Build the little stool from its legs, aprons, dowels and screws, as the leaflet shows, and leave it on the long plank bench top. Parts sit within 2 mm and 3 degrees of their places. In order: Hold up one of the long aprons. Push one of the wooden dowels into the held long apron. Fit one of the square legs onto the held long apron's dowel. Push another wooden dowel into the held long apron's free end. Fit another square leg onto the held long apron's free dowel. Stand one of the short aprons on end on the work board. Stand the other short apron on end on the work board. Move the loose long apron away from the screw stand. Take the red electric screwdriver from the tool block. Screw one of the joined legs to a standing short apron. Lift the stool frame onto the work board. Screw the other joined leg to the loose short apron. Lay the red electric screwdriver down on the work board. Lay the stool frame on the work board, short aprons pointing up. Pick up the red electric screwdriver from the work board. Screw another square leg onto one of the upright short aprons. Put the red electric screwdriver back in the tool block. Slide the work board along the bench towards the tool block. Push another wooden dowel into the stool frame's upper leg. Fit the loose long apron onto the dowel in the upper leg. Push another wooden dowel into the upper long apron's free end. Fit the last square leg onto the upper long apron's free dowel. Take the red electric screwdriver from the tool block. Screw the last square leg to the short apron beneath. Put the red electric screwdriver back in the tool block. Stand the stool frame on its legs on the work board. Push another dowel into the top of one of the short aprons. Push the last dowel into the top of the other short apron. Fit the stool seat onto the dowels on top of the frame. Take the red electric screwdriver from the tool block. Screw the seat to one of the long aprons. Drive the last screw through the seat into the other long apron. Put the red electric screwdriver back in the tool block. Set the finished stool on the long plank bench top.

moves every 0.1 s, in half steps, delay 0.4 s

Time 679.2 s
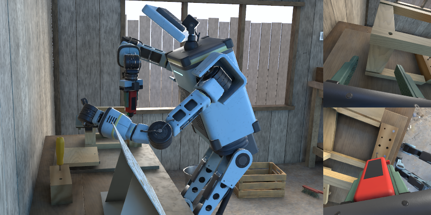C513 R466610725499600501574500567042e457542800 L422631691485548587599500517074e504619628

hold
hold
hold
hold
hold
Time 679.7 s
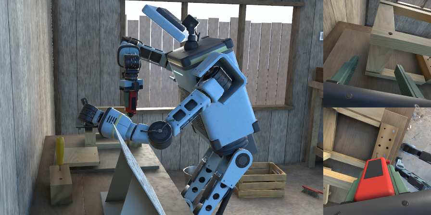C513 R466610725499600501574500567042e457542800 L422631691485548587599500517074e504619628

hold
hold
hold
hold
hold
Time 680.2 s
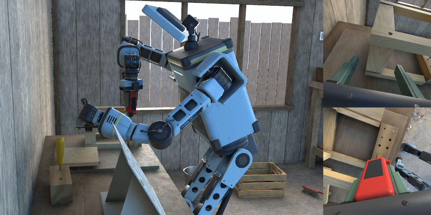C513 R466610725499600501574500567042e457542800 L422631691485548587599500517074e504619628

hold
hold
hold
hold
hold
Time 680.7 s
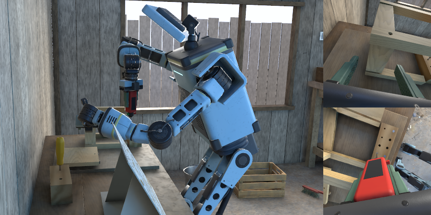C513 R466610725499600501574500567042e457542800 L422631691485548587599500517074e504619628

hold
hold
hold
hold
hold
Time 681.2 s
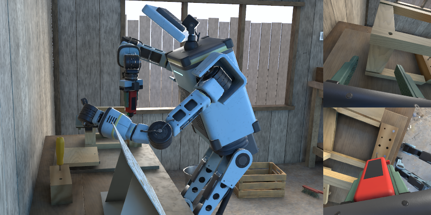C513 R466610725499600501574500567042e457542800 L422631691485548587599500517074e504619628

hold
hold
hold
R498496500
R498490500
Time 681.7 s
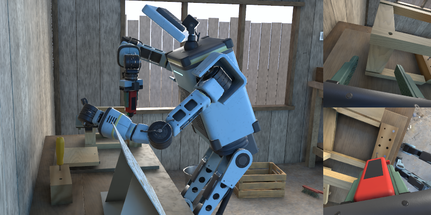C513 R466610725499600501574500567042e457542800 L422631691485548587599500517074e504619628

R498478500
R500468500
R500458500
R498450498e510474503
R491442495e512470500
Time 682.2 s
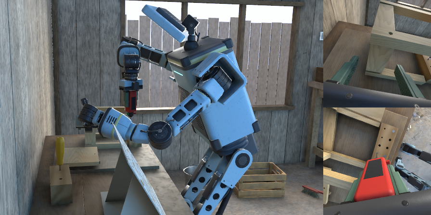C513 R466609726499600501574500567042e457541800 L422631691485548587599500517074e504619628

R483436490e511470494
R465422478e510470483
R445408467e508470467
R434402460e506470457
R428402457500502500500e507470445
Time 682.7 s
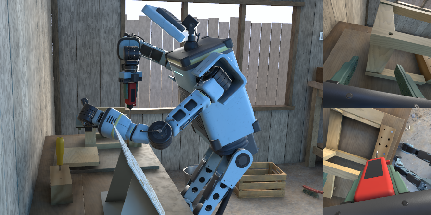C513 R465598725499600501574500567042e459536801 L422631691485548587599500517074e504619628

R419412452e507474432
R410430447e505484419
R406458444e502498409
R406486444e500514405
R415504451e502520407
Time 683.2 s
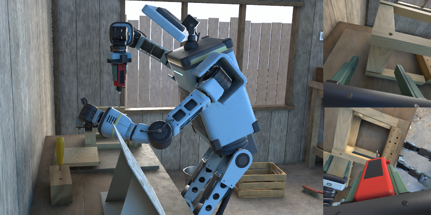C513 R451574717500600501575499566042e461528792 L422630691485548587599500517074e504619628

R430506459500500502500
R456506474
hold
R496500501
hold
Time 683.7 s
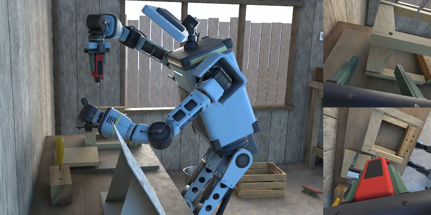C513 R427564703500600501575499566042e462529768 L422631691485548587599500517074e504619628

hold
hold
hold
R500500500
hold
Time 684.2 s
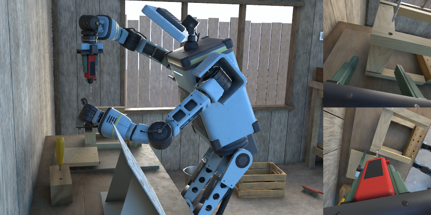C513 R422565700499600501575500566042e463531761 L422631691485548586599500517074e504619628

hold
hold
L499512522
L498522545498500502500
L497526551
L494524545
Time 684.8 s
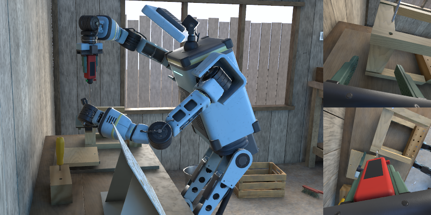C513 R421565700499600502575500566042e463531761 L422631691485548587599500517074e504619628

L493524539498498500500
L493520535
L495512521500500500500
hold
hold
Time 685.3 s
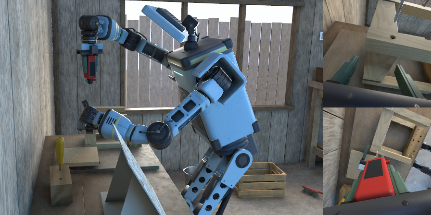C513 R421565700499600502575500566042e463531761 L421636701485548586599501517074e503621634

L502498500500500500464
hold
L500500500
hold
hold
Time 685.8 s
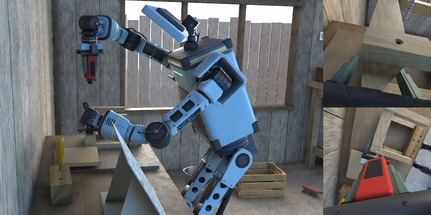C513 R421565700499600501575500566042e463531761 L420639706485549586599501517074e502621637

hold
R502512500500500498500
R504526501
R502526502
R500516502
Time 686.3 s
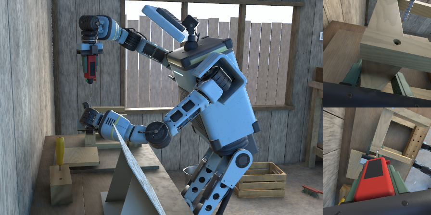C513 R422565700499600501575500566042e463531761 L420638706485549586599501517050e502621637

R500516500
R500522500
R500532500
R500542502
R499544504
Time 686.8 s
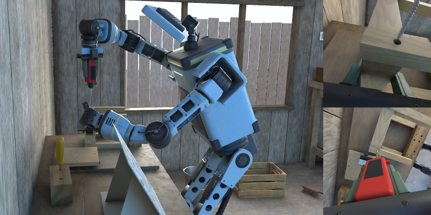C513 R422570700500600501575499566042e461533763 L420638706485549586599501517050e502621637

hold
R497542506507500495500
hold
hold
hold
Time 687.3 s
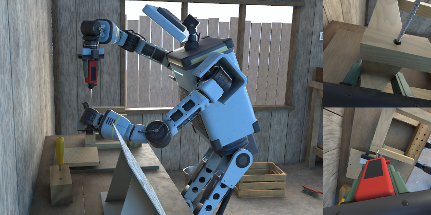C513 R422571699498600498575503566042e460533765 L420638706485549586599501517050e501621638

hold
hold
hold
hold
hold
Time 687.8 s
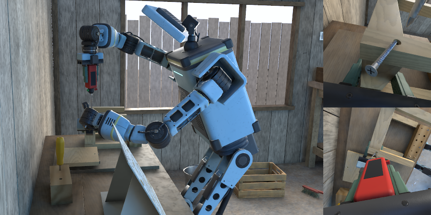C513 R422576700500600501575499566042e460536765 L420638706485549586599501517049e502621637

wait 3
R497500496
R495500491
R494502489
R495502491
R495504495
R500506498
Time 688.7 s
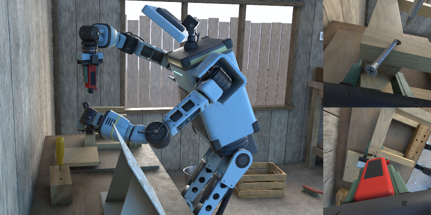C513 R422576700500600501575499566042e460536765 L420638706485549586599501517049e502621637

R500504500
hold
hold
hold
hold
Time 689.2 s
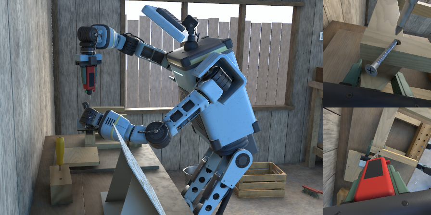C513 R421578698500600501575499566042e460537762 L420638706485549586599501517049e502621637

hold
hold
hold
R500496502
hold
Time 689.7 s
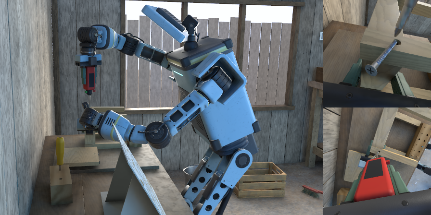C513 R420578698500600501575499566042e460537762 L420638706485549586599501517049e502621637

hold
hold
R502500498
hold
R504502497
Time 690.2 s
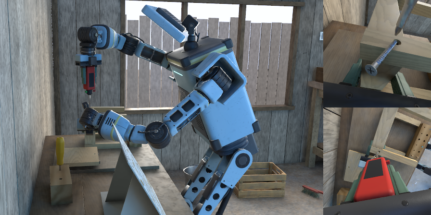C513 R421578698500600501575499566042e460537762 L420638706485549586599501517049e502621637

hold
R502500498
hold
R500498500
hold
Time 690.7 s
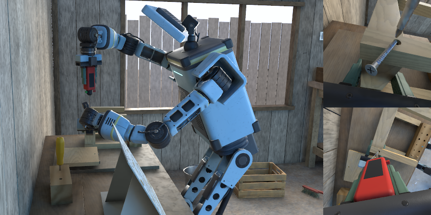C513 R421578698500600501575499566042e460537762 L420638706485549586599501517049e502621637

hold
hold
hold
R500500500
hold
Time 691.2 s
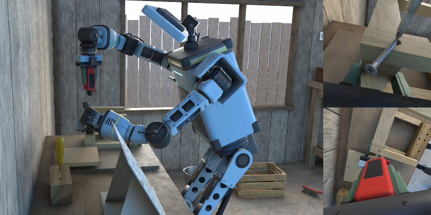C513 R421578697500600501575499566042e460537762 L420638706485549586599501517049e502621637

R500502500
R502502500
hold
R500498500
hold
hold
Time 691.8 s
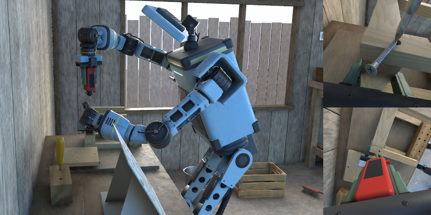C513 R421579697500600501575499566042e460537762 L420638706485549586599501517049e502621637

hold
hold
hold
R500500500
hold
hold
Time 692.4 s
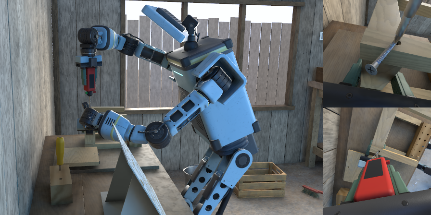C513 R421579697500600501575499566042e460538762 L420638706485549586599501517049e502621637

hold
hold
hold
hold
hold
hold
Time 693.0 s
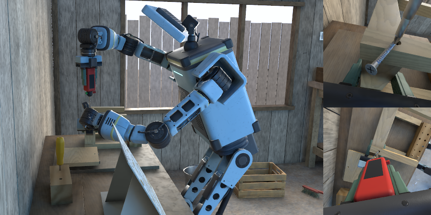C513 R421579697500600501575499566042e460538762 L420638706485549586599501517049e502621637

R500500500
hold
hold
hold
hold
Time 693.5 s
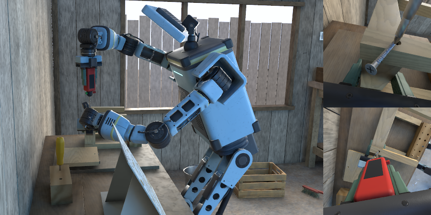C513 R421579697500600501575499566042e460538762 L420638706485549586599501517049e502621637

hold
hold
hold
hold
hold
hold
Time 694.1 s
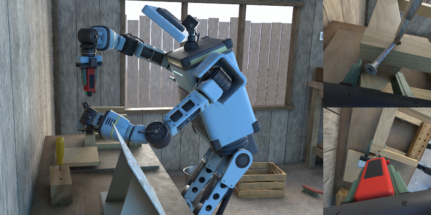C513 R421579697500600501575499566042e460538762 L420638706485549586599501517049e502621637

R500502500
hold
hold
hold
hold
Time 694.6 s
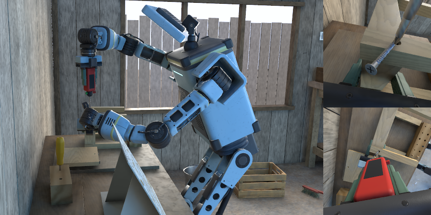C513 R421579697500600501575499566042e460538762 L420638706485549586599501517049e502621637

hold
hold
L500502500500500500516
hold
R500500500
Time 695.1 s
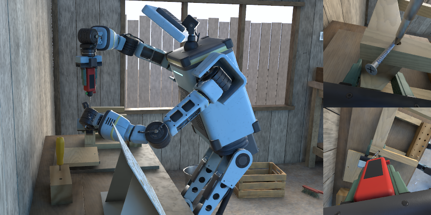C513 R421579697500600501575499566042e459538762 L420638706485549586599501517049e502621637

hold
hold
L500502500
L500506500
L500508500
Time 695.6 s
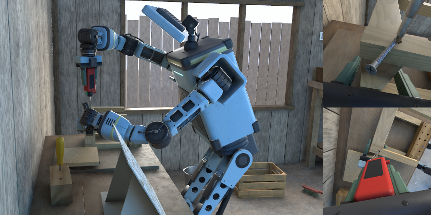C513 R421579697500600501575499566042e459538762 L420639706485549586599501517065e502621637

L500508500
hold
hold
hold
hold
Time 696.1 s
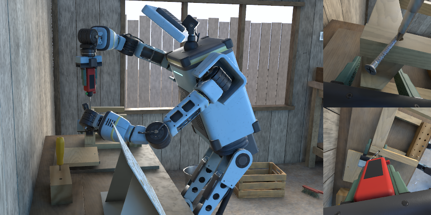C513 R421580697500600501575499566042e459538762 L420640706485549586599501517065e502622638

hold
R500500500
hold
hold
R500502500
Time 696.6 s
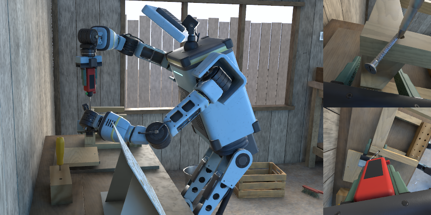C513 R421580697500600501575499566042e459538762 L420640706485549586599501517065e502622638

hold
hold
hold
hold
hold
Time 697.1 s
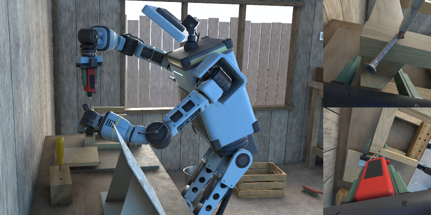C513 R421580697500600501575499566042e459538762 L420640706485549586599501517065e502622638

hold
hold
R500490500
R502484500
R499482496
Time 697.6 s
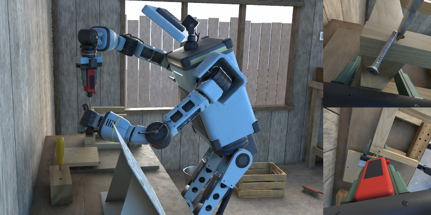C513 R421580697500600501575499566042e459538762 L420640706485549586599501517065e502622638

R495488491
R490494485
R487498480
R485498478
R487498480
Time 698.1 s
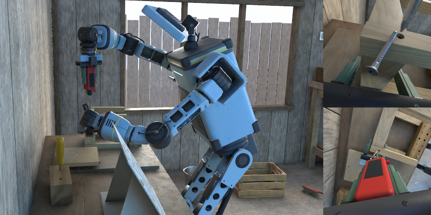C513 R421577697500600501575499566042e460537762 L420640706485549586599501517065e502622638

R490502485
R493508491
R496512497
R500512498
R502512500
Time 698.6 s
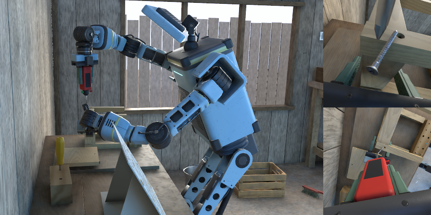C513 R417577692500600501575499566042e463539752 L420640706485549586599501517065e502622638

R502510500
R502506500
R504500501
R506498501
R506498501
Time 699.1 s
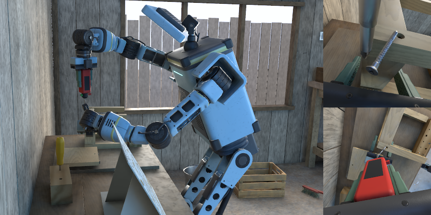C513 R417581691500600501575499566042e463541750 L420640706485549586599501517065e502622638

R506498501
hold
R504498499
R502498500
hold
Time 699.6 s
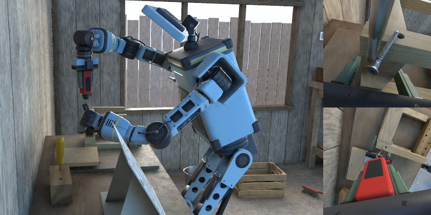C513 R418582691500600501575499566042e462541752 L420640706485549586599501517065e502622638

hold
R504498499
R506498501
R506498501
R504498501
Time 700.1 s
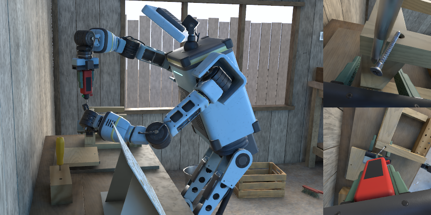C513 R418581691500600501575499566042e462541752 L420640706485549586599501517065e502622638

R506498501
hold
R504498499
hold
hold
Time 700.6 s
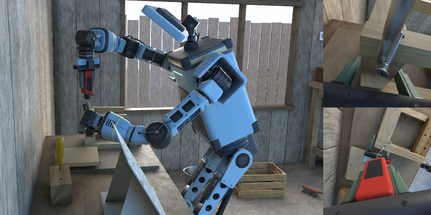C513 R419581691500600501575499566042e462540754 L420640706485549586599501517065e502622638

hold
hold
hold
R496496501
R494492501
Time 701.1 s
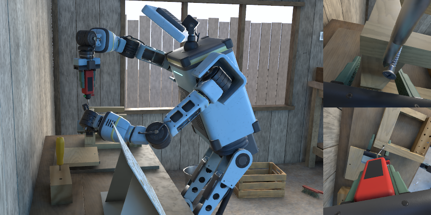C513 R420581691500600501575499566042e461540754 L420640706485549586599501517065e502622638

R496484503
R498474502
R499472506
R500476512
R497482525
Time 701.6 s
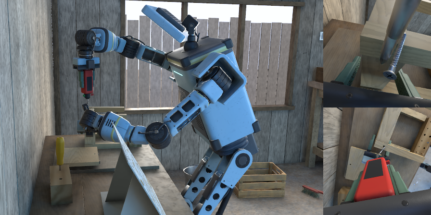C513 R419581691500600501575499566042e462540753 L420640706485549586599501517065e502622638

R494488533
R493492535
R494492531
R498492518
R501496506
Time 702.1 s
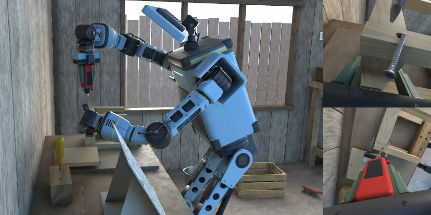C513 R419575695500600501575499566042e462538755 L420640706485549586599501517065e502622638

hold
hold
L500498500500500500514
L500496500
L500494500
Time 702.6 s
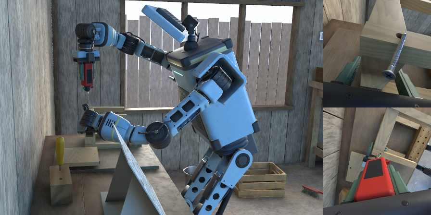C513 R418574700500600501575499566042e460536762 L420640706485549586599501517065e502622638

L500494502
hold
L501498504
L501500506
L501500506
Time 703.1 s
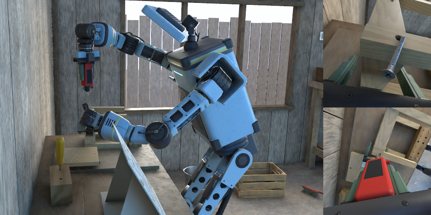C513 R418574700500600501575499566042e460536762 L420639706485549586599501517079e502622638

L503500506
L503500506
L501500506
L501500506
hold
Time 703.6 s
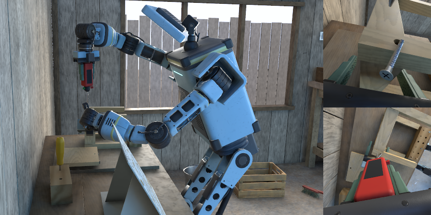C513 R418574700500600501575499566042e460536762 L420639707485549586599501517079e502622638

hold
hold
hold
R502502488
R503506475
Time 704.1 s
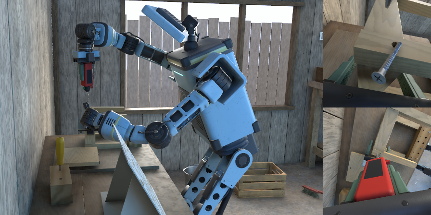C513 R418574700500600501575499566042e460536762 L420639708485549586599501517079e502622639

R506508467
R504508467
R503510477
R503512490
R501512496
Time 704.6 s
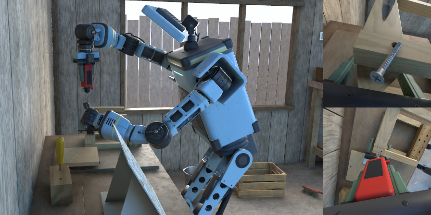C513 R418575696500600501575499566042e461538757 L420639708485549586599501517079e502622639

R500512500
R502510500
R504506501
R506500501
R506498501
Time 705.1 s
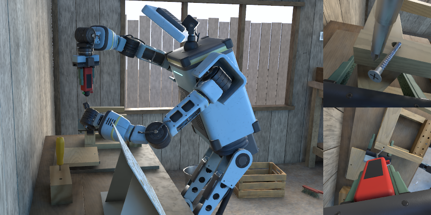C513 R419579692500600501575499566042e462539754 L420639708485549586599501517079e502622639

R506496501
R506498501
R506498501
R506498501
R506498501
